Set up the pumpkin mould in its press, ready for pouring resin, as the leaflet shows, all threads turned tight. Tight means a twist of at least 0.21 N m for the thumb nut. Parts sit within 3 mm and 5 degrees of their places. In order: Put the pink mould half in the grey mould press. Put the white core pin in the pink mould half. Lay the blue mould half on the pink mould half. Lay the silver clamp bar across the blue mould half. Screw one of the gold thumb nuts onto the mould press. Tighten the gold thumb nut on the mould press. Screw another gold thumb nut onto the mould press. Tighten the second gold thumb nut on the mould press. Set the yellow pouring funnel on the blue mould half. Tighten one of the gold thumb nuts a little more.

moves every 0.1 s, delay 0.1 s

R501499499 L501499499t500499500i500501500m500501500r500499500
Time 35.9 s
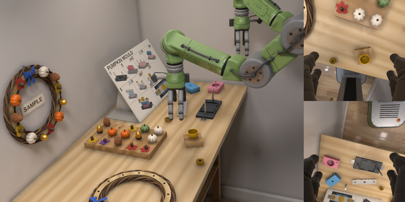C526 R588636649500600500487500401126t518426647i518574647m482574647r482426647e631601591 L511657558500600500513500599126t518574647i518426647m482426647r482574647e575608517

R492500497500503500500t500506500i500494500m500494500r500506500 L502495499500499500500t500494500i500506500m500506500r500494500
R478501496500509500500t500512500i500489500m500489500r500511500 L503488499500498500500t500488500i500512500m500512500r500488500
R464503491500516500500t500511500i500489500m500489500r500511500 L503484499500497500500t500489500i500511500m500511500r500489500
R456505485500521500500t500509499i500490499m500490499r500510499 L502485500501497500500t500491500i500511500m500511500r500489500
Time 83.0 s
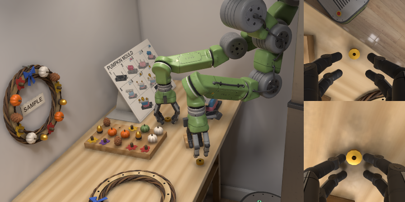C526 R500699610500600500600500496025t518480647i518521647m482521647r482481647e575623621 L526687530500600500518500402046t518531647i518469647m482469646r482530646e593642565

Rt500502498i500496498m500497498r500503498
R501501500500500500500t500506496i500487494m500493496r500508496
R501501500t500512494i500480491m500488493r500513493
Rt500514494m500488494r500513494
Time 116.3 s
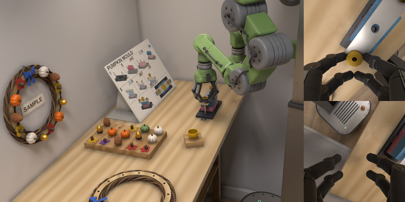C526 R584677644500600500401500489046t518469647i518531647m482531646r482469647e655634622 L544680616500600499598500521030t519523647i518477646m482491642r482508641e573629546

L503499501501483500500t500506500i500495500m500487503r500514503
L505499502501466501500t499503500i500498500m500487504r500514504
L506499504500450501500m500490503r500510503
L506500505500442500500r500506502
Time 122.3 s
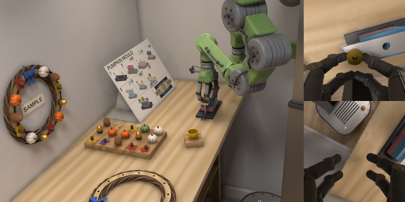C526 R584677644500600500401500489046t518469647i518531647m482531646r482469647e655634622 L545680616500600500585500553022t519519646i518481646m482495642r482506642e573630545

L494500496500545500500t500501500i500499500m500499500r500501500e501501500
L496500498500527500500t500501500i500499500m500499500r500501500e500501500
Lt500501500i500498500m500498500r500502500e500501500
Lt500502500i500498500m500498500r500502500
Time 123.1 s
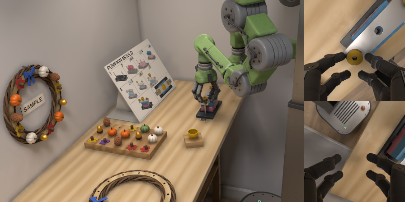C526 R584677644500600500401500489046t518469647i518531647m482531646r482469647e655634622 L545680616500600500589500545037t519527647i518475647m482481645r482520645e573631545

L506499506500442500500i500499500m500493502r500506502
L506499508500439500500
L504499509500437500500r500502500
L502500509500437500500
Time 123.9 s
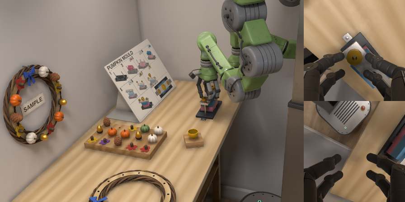C526 R584677644500600500401500489046t518469647i518531647m482531646r482469647e655634622 L546680622500600500440500580037t519527647i518474647m482474647r482526647e570639553

L493500505500437500500e497500508
L491500503500437500500e497501506
L491499501500438500500e498500505
L491499498500438500500e499499502
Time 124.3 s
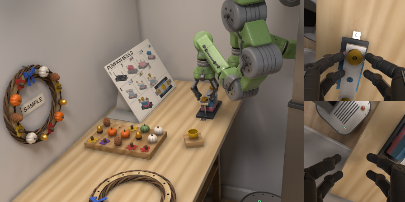C526 R584677644500600500401500489046t518469647i518531647m482531646r482469647e655634622 L543680624500600500400501502037t519527647i518474647m482474647r482526647e569639555

L491499497500438500500e499501501
L492500495500437501500e500501499
L493500493500437501500e501501497
L495499492500438500500e502500495
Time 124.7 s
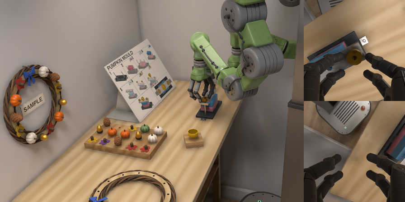C526 R584677644500600500401500489046t518469647i518531647m482531646r482469647e655634622 L539680622500600500436500423037t519527647i518474647m482474647r482526647e569639555

L497500491500438500500e503500494
L499500490500438500500e504501493
L501500490500438500500e504501492
L503500490500437500500e504500492
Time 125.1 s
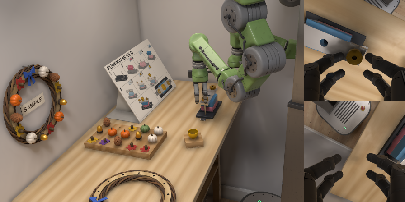C526 R584677644500600500401500489046t518469647i518531647m482531646r482469647e655634622 L538680619500600500519500402037t519527647i518474647m482474647r482526647e570639552

L505500491500437500500e505499491
L507500493500437500500
L508500494500439500500t500497500i500503500m500503500r500497500
L508500497500445500500t500492500i500508500m500509500r500492500
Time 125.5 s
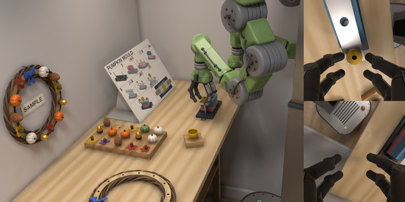C526 R584677644500600500401500489046t518469647i518531647m482531646r482469647e655634622 L540680616500600500588500453036t519526647i518474647m482475647r482526647e572641549

L507499498500455500500t500488500i500512500m500512500r500488500
L504500499500473500500t500498499i500503499m500504499r500497499
Lt500494497i500510496m500509496r500491496
Lt500487494i500518492m500515493r500485493
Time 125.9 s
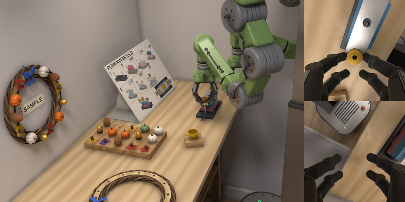C526 R584677644500600500401500489046t518469647i518531647m482531646r482469647e655634622 L542680615500600500600500495026t519521646i518480646m482484645r482517645e572644549

Lt500484494i500522491m500518492r500482492
Lr500488495
Lt500483494i500522491m500509496r500491497
hold
L500498499
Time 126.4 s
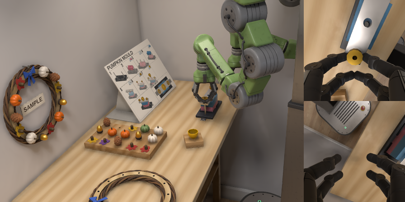C526 R584677644500600500401500489046t518469647i518531647m482531646r482469647e655634622 L542680615500600500600500494023t519520646i518481646m482494642r482506642e572644549

hold
hold
L497499500500517500500
L495499500500535500500
L493499501500550500500
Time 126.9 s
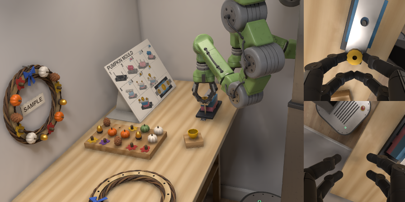C526 R584677644500600500401500489046t518469647i518531647m482531646r482469647e655634622 L541680615500600500593500463023t519519646i518481646m482494642r482506642e572643549

L492499504500557500500
L493499505500560500500
L495499507501562500500
L497499508501562500500
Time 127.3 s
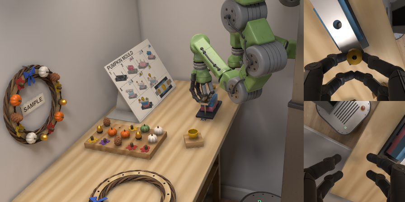C526 R584677644500600500401500489046t518469647i518531647m482531646r482469647e655634622 L538680618500600500542500409023t519519646i518480646m482494642r482506642e571639551

L498499508500562500500e498487504
L501499508500562500500
L503499508500562500500
L505499508500561500500
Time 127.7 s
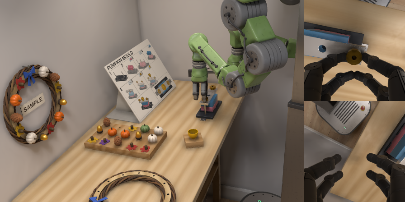C526 R584678644500600500401500489046t518469647i518531647m482531646r482469647e655634622 L538680621500600500456500410023t519519646i518480646m482494642r482506642e570634553

L506499506500562500500
L508499505500562500500
L509499503500561500500i500524490
L510499501500561499500
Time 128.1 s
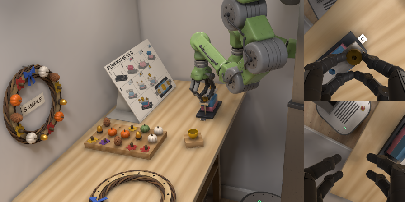C526 R584677644500600500401500489046t518469647i518531647m482531646r482469647e655634622 L541680624500600499403500476022t519519646i518480646m482494642r482506642e570630554

L510499499500562499500e502498496
L510499496500562500500e502502494
L509499494500562500500e503501492
L508499493500562500500e503500492
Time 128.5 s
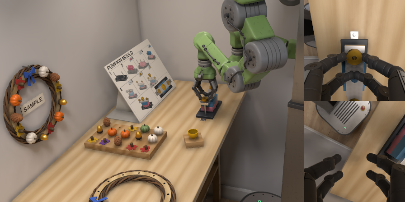C526 R584677644500600500401500489046t518469647i518531647m482531646r482469647e655634622 L545680623500600500420500560022t519519646i518480646m482494642r482506642e570630552

L506499491500562500500e503501491
L504499490500561500500e504500491
L502499489500561500500e504499491
L500499489500562500500e504499492
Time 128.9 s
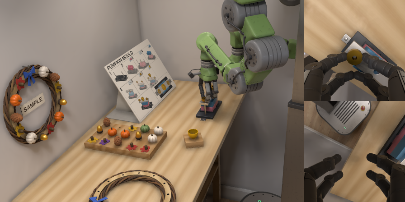C526 R584677644500600500401500489046t518469647i518531647m482531646r482469647e655634622 L547680620500600500496500600022t519519646i518481646m482494642r482506642e572630548

L498499489500562500500e503501493
L496499490500562500500e503499494
L494499492500561501500t500487495i500517494m500507497r500494497e503499496
L494499493500555501500t500496498i500506498m500502499r500498499e502499498
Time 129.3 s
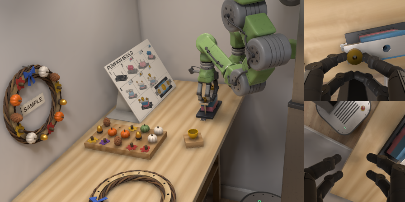C526 R584677644500600500401500489046t518469647i518531647m482531646r482469647e655634622 L545680616500600500581500559023t519520646i518481646m482494642r482506642e573630545

L494499495500545500500t500501500i500499500m500499500r500501500e501501499
L496499498500526500500t500501500m500499500r500501500
L499500499t500501500i500498500m500498500r500502500
L500500499500502500500t500502500i500498500m500498500r500502500
